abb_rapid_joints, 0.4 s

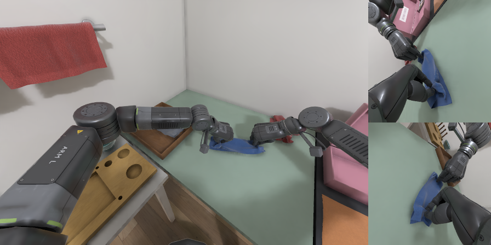R joints 81 50 -68 84 106 -66 -76, 582 -216 807, 30 3 -95, -9 100 0, 0, tips 13 38 125, 17 50 125, 7 45 63, -10 43 56, -22 42 51. L joints 100 19 -98 89 78 -40 -16, 569 -61 807, 37 3 -93, -10 100 0, 0, tips 14 -38 125, 16 -53 126, 7 -45 63, -10 -43 56, -22 -42 51. Torso joints 175. Base. Head 12 32. Camera 172 16 1263, 73 17 -66, 20 -98 -4
T_ROB_R: MoveAbsJ [80.8,49.8,-68.5,83.6,105.8,-65.8,-75.5], vmax, fine, tool0;
T_ROB_R: g_MoveTo 0.0;
T_ROB_R: Set_thumb [13.5,37.7,125.0];
T_ROB_R: Set_index [17.1,50.0,125.2];
T_ROB_R: Set_middle [6.6,44.9,62.5];
T_ROB_R: Set_ring [-9.8,43.3,55.8];
T_ROB_R: Set_little [-21.7,41.5,50.9];
T_ROB_L: MoveAbsJ [99.5,19.4,-98.2,89.0,77.7,-40.5,-16.0], vmax, fine, tool0;
T_ROB_L: g_MoveTo 0.0;
T_ROB_L: Set_thumb [14.2,-38.1,124.6];
T_ROB_L: Set_index [16.4,-52.8,126.0];
T_ROB_L: Set_middle [6.7,-44.5,62.7];
T_ROB_L: Set_ring [-10.3,-43.2,55.9];
T_ROB_L: Set_little [-22.0,-42.0,51.2];
Set_torso [174.9];
Set_base [0.0,0.0,0.0];
Set_head [11.6,31.5];

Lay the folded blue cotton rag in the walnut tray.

T_ROB_R: MoveAbsJ [80.0,49.6,-68.5,83.3,105.6,-65.2,-76.2], vmax, fine, tool0;
T_ROB_R: Set_thumb [17.9,65.7,112.8];
T_ROB_R: Set_index [22.2,23.1,110.9];
T_ROB_R: Set_middle [6.6,44.2,63.1];
T_ROB_R: Set_ring [-9.9,43.5,55.5];
T_ROB_R: Set_little [-21.0,40.7,51.6];
T_ROB_L: MoveAbsJ [98.6,19.2,-98.5,88.7,76.7,-39.8,-15.9], vmax, fine, tool0;
T_ROB_L: g_MoveTo 0.3;
T_ROB_L: Set_thumb [18.1,-65.1,113.1];
T_ROB_L: Set_index [22.4,-24.7,112.0];
T_ROB_L: Set_middle [6.7,-44.6,62.6];
T_ROB_L: Set_ring [-10.4,-43.5,55.5];
T_ROB_L: Set_little [-21.6,-41.9,51.2];
Set_base [0.1,0.1,0.0];
